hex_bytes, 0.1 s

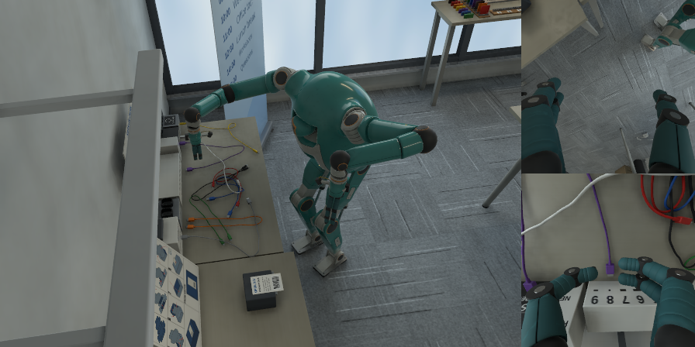R -378 1478 1707, -3 100 -4, 20 -3 -98, 26, tips 0 -22 129, 12 21 131, -12 21 130. L 220 1317 1192, 0 100 -1, 42 1 91, 126, tips 0 75 145, 12 -74 147, -12 -74 147. Base. Camera 2312, -3 69 73, 100 5 0

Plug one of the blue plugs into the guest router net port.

83294281281A7EE7F6CC0800800800800800800800800800800800800800800800000800800800800800800800800800800800800
